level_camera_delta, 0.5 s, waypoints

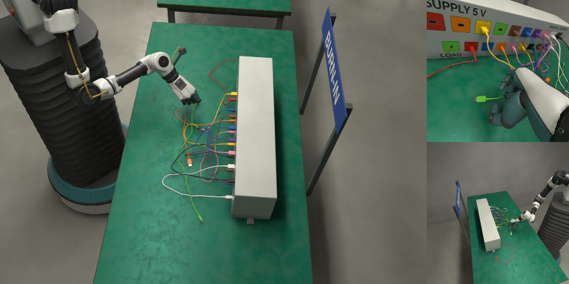R -51 1287 1125, 20 96 21, 71 0 -71, 18, tips 17 24 107, 17 70 108, 6 43 74, -10 40 66, -21 39 60. Base. Camera 1344, 3 82 57, 100 -3 0

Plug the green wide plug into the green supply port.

R523563515500448500499t500500500i500498500m500500500r500500500l500500500 B500500500
